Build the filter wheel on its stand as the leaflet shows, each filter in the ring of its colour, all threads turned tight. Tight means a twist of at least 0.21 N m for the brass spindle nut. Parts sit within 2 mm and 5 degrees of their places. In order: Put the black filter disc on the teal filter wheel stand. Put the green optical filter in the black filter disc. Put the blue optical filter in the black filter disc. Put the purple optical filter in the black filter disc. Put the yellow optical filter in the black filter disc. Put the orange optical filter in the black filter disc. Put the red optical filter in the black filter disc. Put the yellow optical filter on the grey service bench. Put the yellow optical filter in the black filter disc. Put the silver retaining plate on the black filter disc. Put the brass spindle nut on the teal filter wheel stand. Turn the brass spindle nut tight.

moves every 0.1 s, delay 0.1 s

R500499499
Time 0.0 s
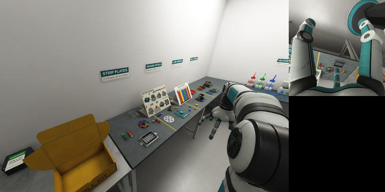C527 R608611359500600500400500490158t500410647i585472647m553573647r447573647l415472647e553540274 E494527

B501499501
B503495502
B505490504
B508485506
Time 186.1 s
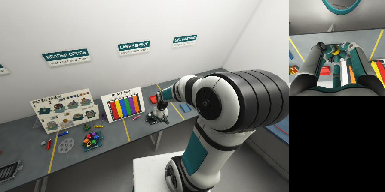C545 R529666352500600500420500560014t500484646i518495647m509512646r491512646l481494646e544533280 E492545

B493538535
B493535533
B494533531
B495530529
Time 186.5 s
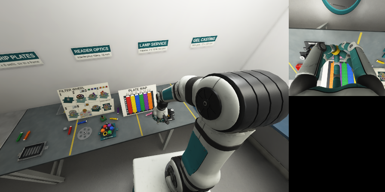C545 R529666352500600500420500560014t500484646i518495647m509512646r491512646l481494646e544533280 E492545

B495528526
B496525523
B496522520
B497518518
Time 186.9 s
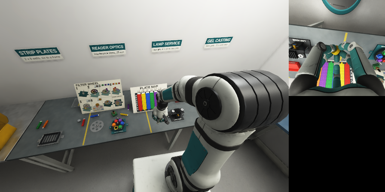C545 R529666352500600500420500560014t500484646i518495647m509512646r491512646l481494646e543533280 E492545

B497515515
B498513512
B499510509
B499507506
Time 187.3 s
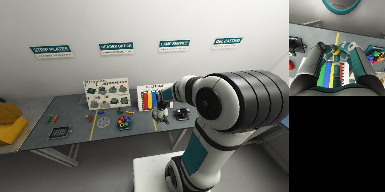C545 R529666352500600500420500560014t500484646i518495647m509512646r491512646l481494646e542533279 E492545

hold
hold
hold
hold
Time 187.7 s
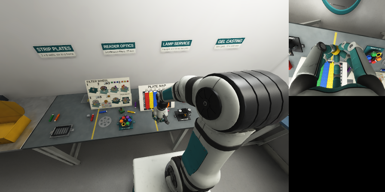C545 R529666352500600500420500560014t500484646i518495647m509512646r491512646l481494646e541533279 E492545

hold
B501500500
B507497499
B518491498
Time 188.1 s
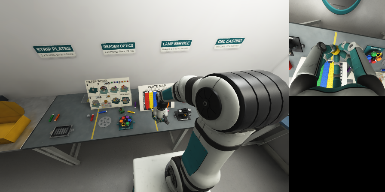C545 R529666352500600500420500560014t500484646i518495647m509512646r491512646l481494646e541533279 E492545

B531485498
B540481497
B543480497
B540481497
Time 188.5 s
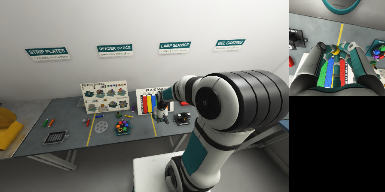C545 R529666352500600500420500560014t500484646i518495647m509512646r491512646l481494646e540533277 E492545

B533484497
B523489498
B510495499
hold
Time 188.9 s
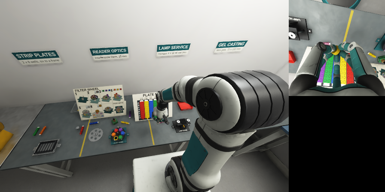C545 R529666351500600500420500559014t500484646i518495647m509512646r491512646l481494646e540533277 E492545

hold
hold
hold
hold
